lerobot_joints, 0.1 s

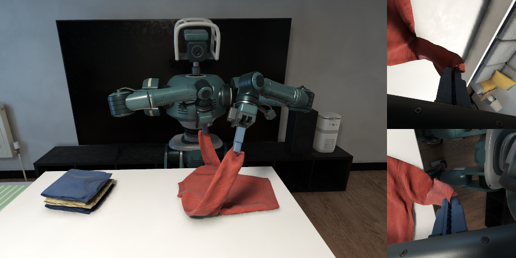R joints 97 13 -81 114 -58 88 8, 231 28 1025, -38 6 -92, -92 -11 37, 3. L joints 96 34 -75 93 -101 78 -34, 575 93 1092, 49 -28 -82, 86 1 51, 3. Torso joints 363. Base. Camera 1196 -48 1373, -94 3 -33, 3 100 -1
{"right_j1.pos": 96.9, "right_j2.pos": 13.1, "right_j3.pos": -80.9, "right_j4.pos": 114.1, "right_j5.pos": -58.4, "right_j6.pos": 88.4, "right_j7.pos": 7.6, "right_grip.pos": 3, "left_j1.pos": 95.6, "left_j2.pos": 34.4, "left_j3.pos": -74.8, "left_j4.pos": 93.4, "left_j5.pos": -101.5, "left_j6.pos": 78.1, "left_j7.pos": -34.3, "left_grip.pos": 3, "t1.pos": 362.6, "forward.pos": 0.0, "left.pos": 0.0, "turn_left.pos": 0.0}

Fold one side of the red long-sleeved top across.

{"right_j1.pos": 96.6, "right_j2.pos": 14.8, "right_j3.pos": -80.9, "right_j4.pos": 116.2, "right_j5.pos": -59.7, "right_j6.pos": 88.4, "right_j7.pos": 6.1, "right_grip.pos": 1, "left_j1.pos": 96.3, "left_j2.pos": 35.8, "left_j3.pos": -73.4, "left_j4.pos": 95.2, "left_j5.pos": -97.1, "left_j6.pos": 81.2, "left_j7.pos": -33.6, "left_grip.pos": 1, "t1.pos": 362.8, "forward.pos": -0.2, "left.pos": 0.1, "turn_left.pos": 0.0}
